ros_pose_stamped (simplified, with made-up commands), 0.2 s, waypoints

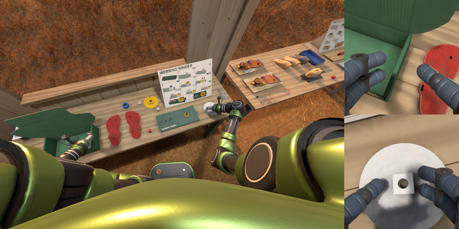R 569 -356 833, 58 6 -81, 9 -100 0, 38, tips 0 -29 145, 12 26 147, -12 26 147. L 321 479 993, 65 40 -64, 53 -85 0, 35, tips 0 27 145, 12 -26 146, -12 -26 147. Base. Head -4 62. Camera 96 -5 1636, 47 -3 -88, -7 -100 0
right_pose: {position: {x: 0.5691, y: -0.3557, z: 0.8327}, orientation: {x: -0.950, y: -0.045, z: -0.308, w: 0.015}}
right_gripper: {position: 0.0381}
right_thumb: {thumb_x: 0.0000, thumb_y: -0.0287, thumb_z: 0.1451}
right_index: {index_x: 0.0115, index_y: 0.0265, index_z: 0.1467}
right_middle: {middle_x: -0.0115, middle_y: 0.0265, middle_z: 0.1467}
left_pose: {position: {x: 0.3209, y: 0.4791, z: 0.9934}, orientation: {x: -0.872, y: -0.249, z: -0.407, w: 0.114}}
left_gripper: {position: 0.0353}
left_thumb: {thumb_x: 0.0000, thumb_y: 0.0265, thumb_z: 0.1452}
left_index: {index_x: 0.0115, index_y: -0.0258, index_z: 0.1463}
left_middle: {middle_x: -0.0115, middle_y: -0.0259, middle_z: 0.1469}
base: {forward: 0.0000, left: 0.0000, turn_left: 0.000}
head: {pan: -0.065, tilt: 1.081}

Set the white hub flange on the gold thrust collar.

right_pose: {position: {x: 0.5689, y: -0.3559, z: 0.8275}, orientation: {x: -0.950, y: -0.044, z: -0.308, w: 0.015}}
right_gripper: {position: 0.0304}
right_thumb: {thumb_x: 0.0000, thumb_y: -0.0247, thumb_z: 0.1451}
right_index: {index_x: 0.0115, index_y: 0.0215, index_z: 0.1467}
right_middle: {middle_x: -0.0115, middle_y: 0.0215, middle_z: 0.1467}
left_pose: {position: {x: 0.3209, y: 0.4792, z: 0.9934}, orientation: {x: -0.872, y: -0.249, z: -0.407, w: 0.114}}
left_thumb: {thumb_x: 0.0000, thumb_y: 0.0266, thumb_z: 0.1452}
left_index: {index_x: 0.0115, index_y: -0.0265, index_z: 0.1462}
left_middle: {middle_x: -0.0115, middle_y: -0.0262, middle_z: 0.1467}
base: {forward: 0.0001, left: 0.0001, turn_left: 0.000}
